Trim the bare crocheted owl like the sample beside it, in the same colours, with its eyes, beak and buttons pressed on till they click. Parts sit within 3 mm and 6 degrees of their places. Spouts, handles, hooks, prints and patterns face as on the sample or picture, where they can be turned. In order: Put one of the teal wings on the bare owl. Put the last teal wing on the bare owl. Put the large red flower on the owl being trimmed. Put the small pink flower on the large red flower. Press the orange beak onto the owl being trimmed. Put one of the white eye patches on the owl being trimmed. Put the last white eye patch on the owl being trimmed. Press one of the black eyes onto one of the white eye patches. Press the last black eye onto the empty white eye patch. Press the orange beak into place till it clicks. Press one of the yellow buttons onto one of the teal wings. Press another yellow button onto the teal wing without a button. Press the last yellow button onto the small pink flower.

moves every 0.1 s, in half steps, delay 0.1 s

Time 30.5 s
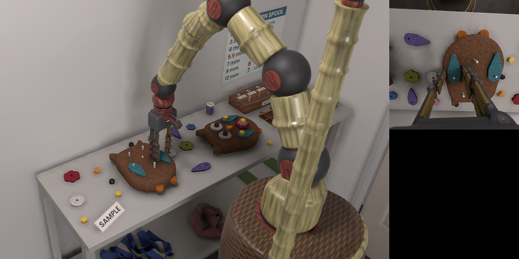C536 R487752557500600501428500430045e529597512

R489444495501498502500
R463434491508494509500
R437434486514490515500
R421448479519486520500
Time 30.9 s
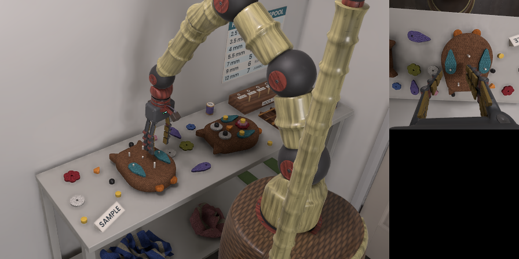C536 R480740555494600506431500428066e532590505

R415464477522484523500
R413480479522482525500
R412484480522480525500
R410492480520480525500
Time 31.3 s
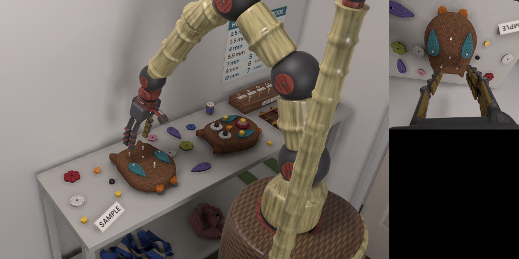C536 R462735551477595519440501420066e531588497

R405494476519478522500
R399496475511476512500
R395498473504474499500
R400502473496476486500
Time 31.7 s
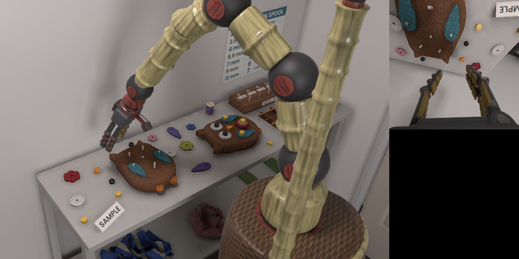C536 R442735546466592522454504411066e523592494

R405506474490478476500
R414512475485480473500
R421520477485482473500
R427532479485482473500
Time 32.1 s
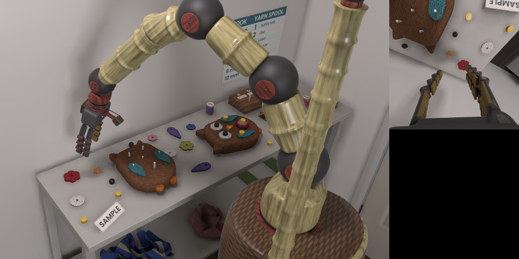C536 R423738541482598510467504406066e508603496

R433542480485484473500
R450554485488488478500
R467558490492490483500
R485548494496494493500
